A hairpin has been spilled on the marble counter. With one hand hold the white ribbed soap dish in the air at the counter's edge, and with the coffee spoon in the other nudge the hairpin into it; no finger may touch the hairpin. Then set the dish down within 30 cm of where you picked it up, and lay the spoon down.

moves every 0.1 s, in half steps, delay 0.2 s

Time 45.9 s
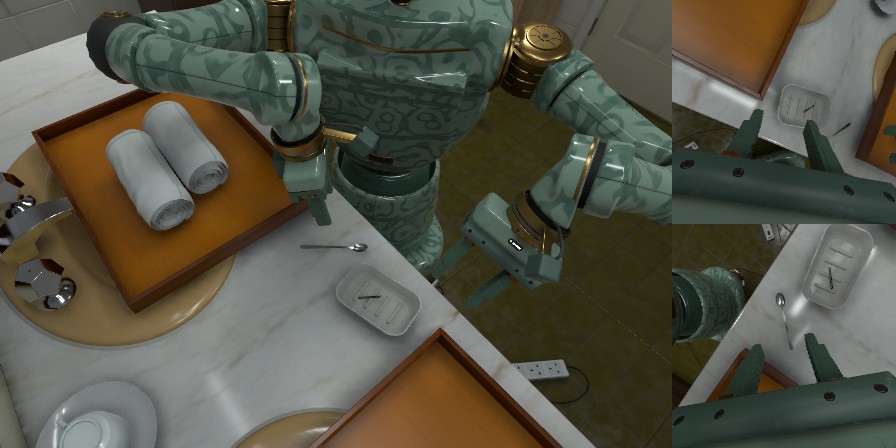C555 R499628350521598499496500400050e428586389 L543629317452586484424468557050e629614350

hold
hold
hold
hold
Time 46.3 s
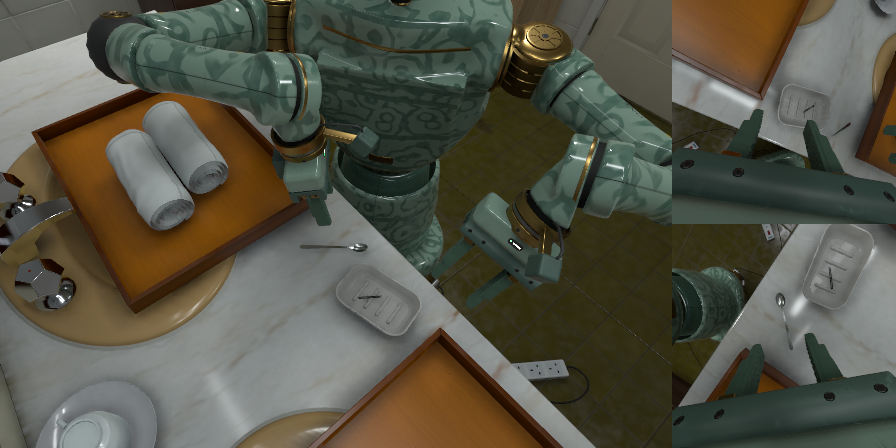C555 R499628350521598499496500400050e428586389 L543629317452586484424468557050e629614350

hold
hold
hold
hold
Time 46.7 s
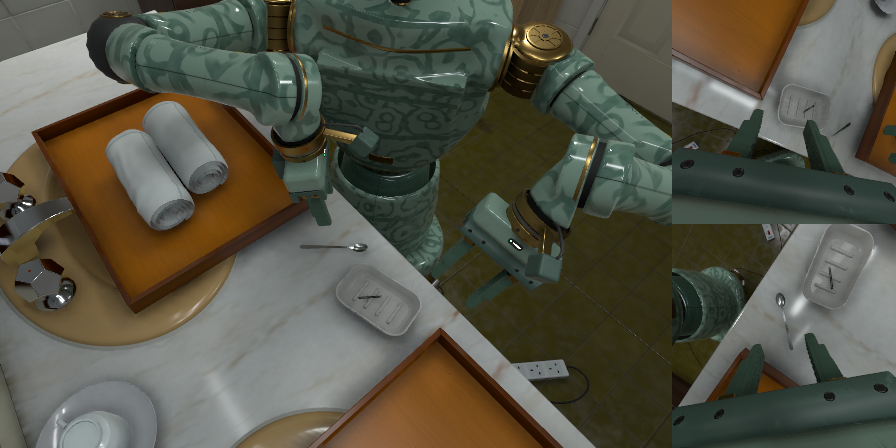C555 R499628350521598499496500400050e428586389 L543629317452586484424468557050e629614350

done
